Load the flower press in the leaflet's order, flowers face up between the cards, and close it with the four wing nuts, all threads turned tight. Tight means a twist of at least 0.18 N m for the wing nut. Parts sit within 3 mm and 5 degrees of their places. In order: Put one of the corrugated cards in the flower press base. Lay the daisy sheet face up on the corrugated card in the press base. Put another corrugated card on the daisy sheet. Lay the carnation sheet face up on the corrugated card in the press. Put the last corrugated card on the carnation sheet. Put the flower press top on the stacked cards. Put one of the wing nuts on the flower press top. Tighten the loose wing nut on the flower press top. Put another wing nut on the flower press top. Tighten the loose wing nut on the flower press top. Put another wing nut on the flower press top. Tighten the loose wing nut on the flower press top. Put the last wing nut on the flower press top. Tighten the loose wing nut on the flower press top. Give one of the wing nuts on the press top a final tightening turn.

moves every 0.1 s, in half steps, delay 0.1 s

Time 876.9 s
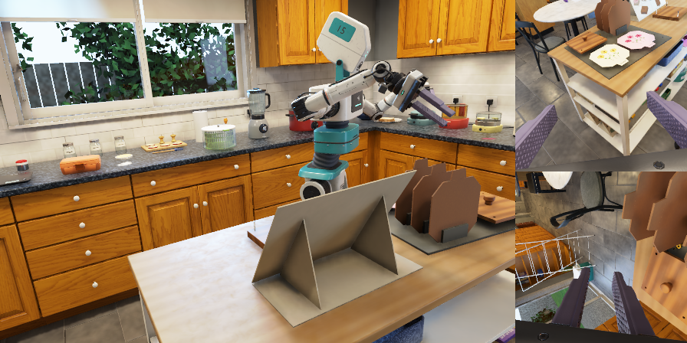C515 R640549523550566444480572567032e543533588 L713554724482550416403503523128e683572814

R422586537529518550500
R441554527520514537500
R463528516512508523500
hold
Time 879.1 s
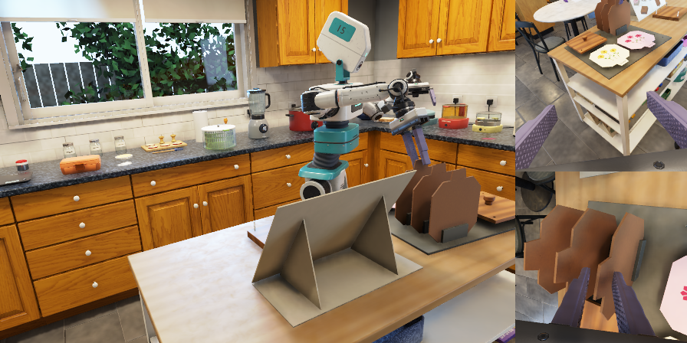C515 R627580524516588456468547583030e549529586 L713554724482550416403503523128e683572814

hold
hold
hold
hold
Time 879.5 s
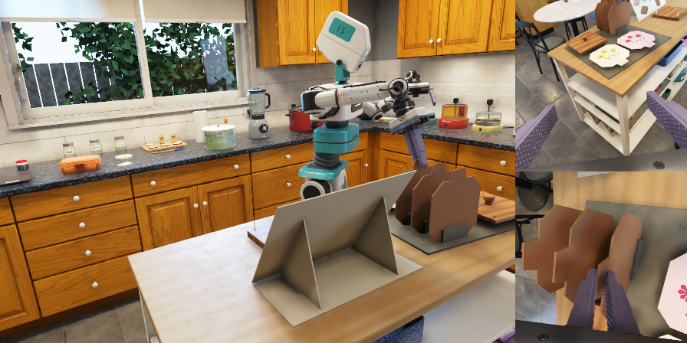C515 R627579525516589458468545584013e550529586 L713554724482550416403503523128e683572814

R502492496496500498500
R502482496
R502464496
R501454497
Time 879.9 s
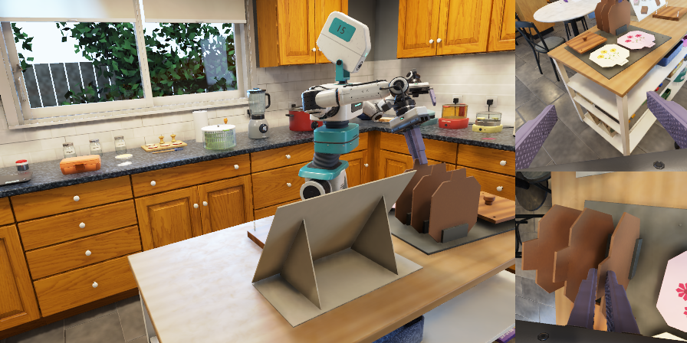C515 R627577525515590459468544584012e550527586 L713554724482550416403503523128e683572814

R502460499
R502470499
R499476506
R493474516
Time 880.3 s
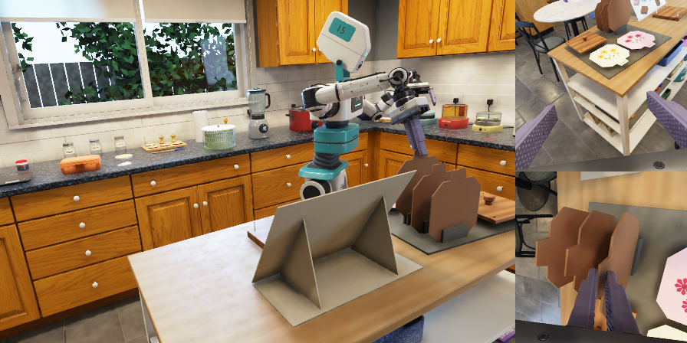C515 R626570526515590459468544584012e550526587 L713554724482550416403503523128e683572814

R486460534
R478450556
R472446576
R465446588
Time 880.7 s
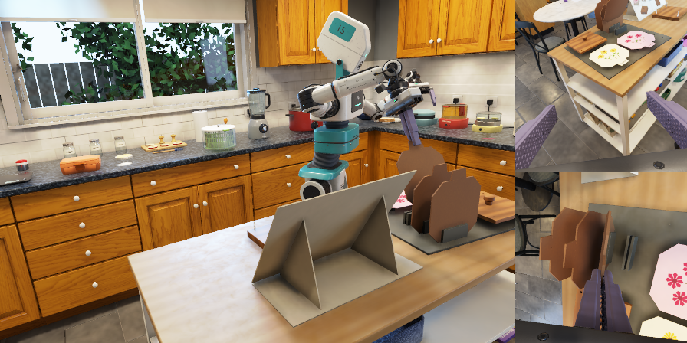C515 R624563534516589457469546583003e546527588 L713554724482550416403503523128e683572814

R464448590497500499500
R467452584494500499500
R479460553482500494500
R490470522473500491500
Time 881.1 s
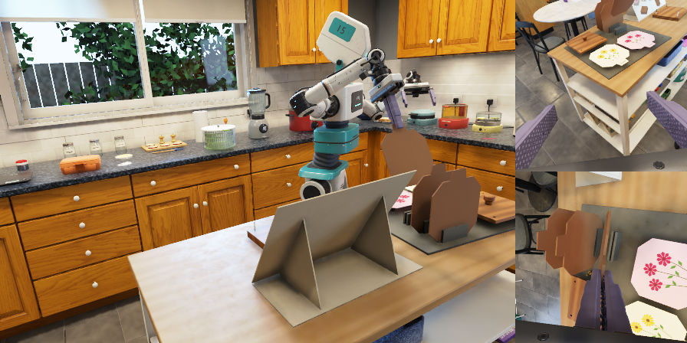C515 R616550554518586452470552580003e538531590 L713554724482550416403503523128e683572814

R498480504475500490500
R502488496481500493500
R502494496491500496500
hold
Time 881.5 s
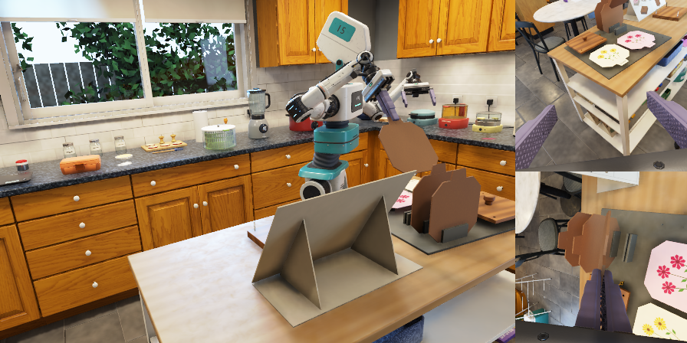C515 R616546555523575438473566570003e536535591 L713554724482550416403503523128e683572814

hold
hold
B498500493
B494500480
R497500499 B489500466
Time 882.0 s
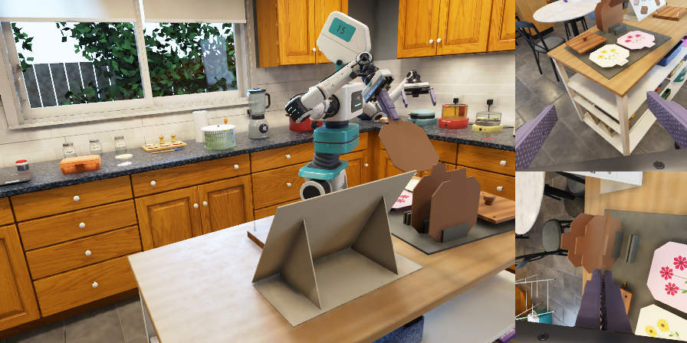C515 R613546555522575438474566570003e532535593 L713554722480550416403503524128e685572812

L497498499 B486501453
L499498498 B483501443
R498500501 B480501435
L499500498 B478501430
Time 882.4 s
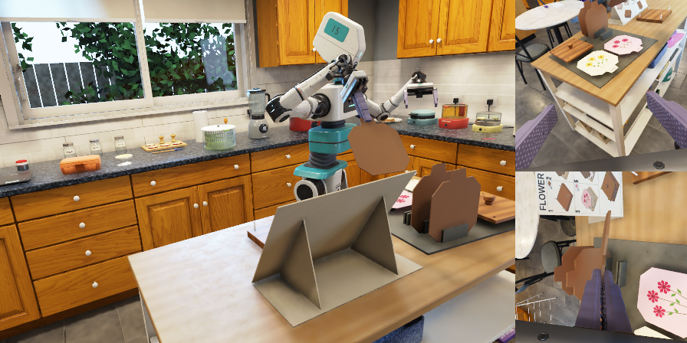C515 R582546557513575435485566573003e506536609 L707554707468550420408503539128e693572799

R496498500 B478502427
B479502428
B480501432
B481501438
